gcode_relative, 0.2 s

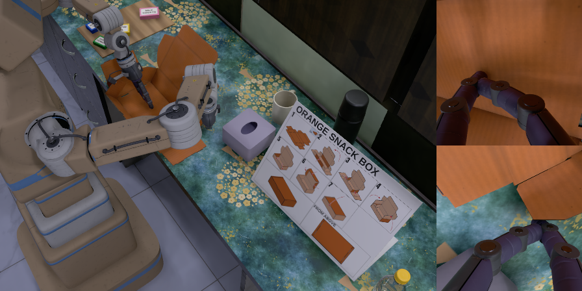R 493 -226 833, 13 17 -98, 41 89 21, 0, tips 0 26 137, 0 32 156. L 394 20 814, 9 -41 -91, 4 91 -41, 0, tips 0 -25 137, 0 -32 156. Base. Camera -31 -1018 2006, 35 49 -80, 81 -58 0

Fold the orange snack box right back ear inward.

T1 G91 G1 X-0.8 Y14.4 Z-2.6 A-0.2 B0.0 C-2.5 S0.0
T2 G91 G1 X0.0 Y0.7 Z0.2
T2 M100 (thumb) 0.0 -1.1 -0.2
T2 M100 (index) 0.0 0.2 0.3
